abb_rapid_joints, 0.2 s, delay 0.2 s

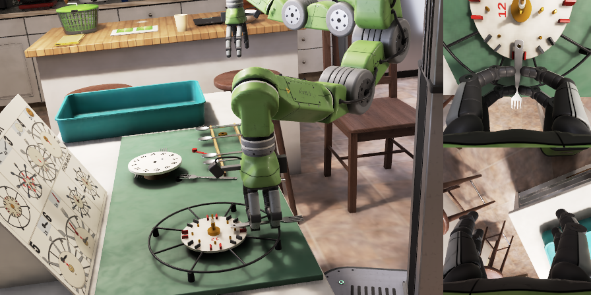R joints 32 18 62 38 105 165 -16, 516 -465 985, 0 0 -100, 0 100 0, 126, tips 18 -74 147, 18 74 147, -18 74 147, -18 -74 147. L joints 61 -21 72 59 54 -141 102, 274 541 859, 0 1 -100, 31 -95 -1, 5, tips 18 11 131, 18 -10 130, -18 -8 131, -18 9 131. Torso joints 690. Base. Camera 114 1389 1362, 24 -90 -37, -97 -23 -8
T_ROB_R: MoveAbsJ [31.6,18.1,62.4,37.7,105.2,164.6,-16.5], vmax, fine, tool0;
T_ROB_R: g_MoveTo 126.1;
T_ROB_R: Set_thumb [18.4,-73.9,146.7];
T_ROB_R: Set_index [18.4,73.7,146.7];
T_ROB_R: Set_middle [-18.4,73.7,146.7];
T_ROB_R: Set_ring [-18.4,-73.7,146.7];
T_ROB_L: MoveAbsJ [60.6,-21.3,72.3,58.7,54.2,-140.7,101.8], vmax, fine, tool0;
T_ROB_L: g_MoveTo 5.5;
T_ROB_L: Set_thumb [18.4,11.3,130.7];
T_ROB_L: Set_index [18.4,-10.1,130.4];
T_ROB_L: Set_middle [-18.4,-8.4,130.8];
T_ROB_L: Set_ring [-18.4,9.1,130.9];
Set_torso [690.0];
Set_base [0.0,0.0,0.0];

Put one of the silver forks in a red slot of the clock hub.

T_ROB_R: MoveAbsJ [31.6,18.2,62.4,37.7,105.2,164.6,-16.4], vmax, fine, tool0;
T_ROB_R: Set_index [18.4,73.6,146.7];
T_ROB_R: Set_middle [-18.4,73.6,146.7];
T_ROB_R: Set_ring [-18.4,-73.6,146.7];
T_ROB_L: MoveAbsJ [60.5,-21.0,71.2,58.9,53.4,-139.6,101.0], vmax, fine, tool0;
T_ROB_L: g_MoveTo 0.0;
T_ROB_L: Set_thumb [18.4,3.2,125.4];
T_ROB_L: Set_index [18.4,4.4,120.9];
T_ROB_L: Set_middle [-18.4,2.6,123.8];
T_ROB_L: Set_ring [-18.4,-2.9,123.9];
Set_base [0.1,-0.1,0.0];
